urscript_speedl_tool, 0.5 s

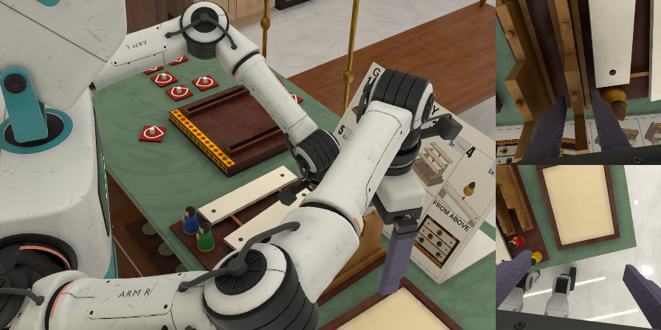R 177 650 569, 0 100 0, 23 0 -97, 128. L 195 904 855, 27 94 21, -60 0 80, 34. Base. Camera 981, 0 65 76, 100 0 0

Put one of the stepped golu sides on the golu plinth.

speedl(in_tool([0.000, 0.000, 0.000, 0.00, 0.00, 0.00]), a=5) # right
rq_move(0) # right
speedl(in_tool([0.000, 0.000, 0.001, 0.00, 0.00, 0.00]), a=5) # left
rq_move(254) # left
set_base([0.000, 0.000, 0.000])
